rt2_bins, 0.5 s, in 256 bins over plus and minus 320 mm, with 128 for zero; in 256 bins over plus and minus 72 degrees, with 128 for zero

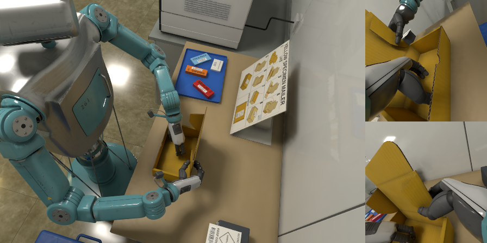R 546 -85 970, -10 92 -37, 99 11 -1, 11, tips 16 33 124, 21 59 125, 4 59 125. L 455 19 868, 0 0 -100, -64 77 0, 57, tips 15 -11 124, 21 -84 126, 4 -83 125. Base. Camera 546 -470 1843, -8 54 -84, 96 26 7

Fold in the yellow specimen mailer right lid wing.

0 124 101 128 130 130 127 136 128 121 128 128 134 129 128 135 128 128 128 128 128 128 128 85 128 127 128 128 128 128 128 127 128 128 128 128
